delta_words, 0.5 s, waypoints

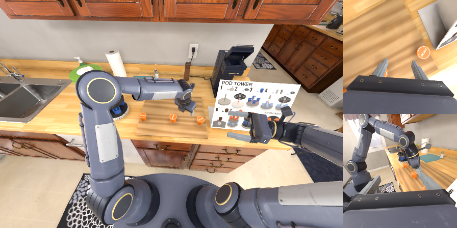R 243 385 266, -93 18 33, 35 7 93, 110. L 93 527 455, 20 94 26, 79 0 -61, 66. Base. Camera 1548, 0 77 63, 100 0 0

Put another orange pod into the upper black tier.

R right 0 tipaway 0 L right 89 down 31 near 24 cw 5
